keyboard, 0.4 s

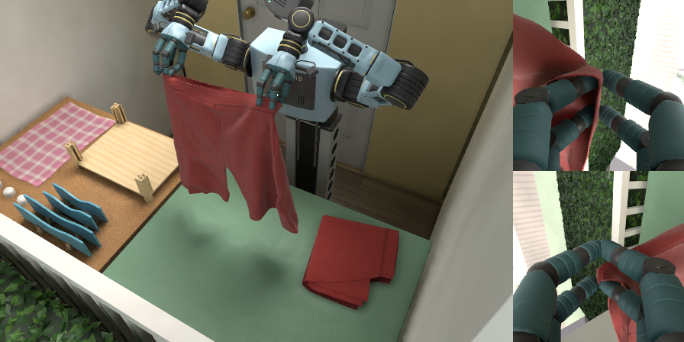R -301 668 1004, -41 57 -71, 29 82 49, 0, tips 19 -3 131, 19 6 132, -19 8 130, -19 -7 129. L -12 669 833, -42 57 -71, -28 -82 -50, 0, tips 19 9 129, 19 -6 128, -19 -7 129, -19 7 129. Base. Camera 1282, -4 74 67, 100 6 0

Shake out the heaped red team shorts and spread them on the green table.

-
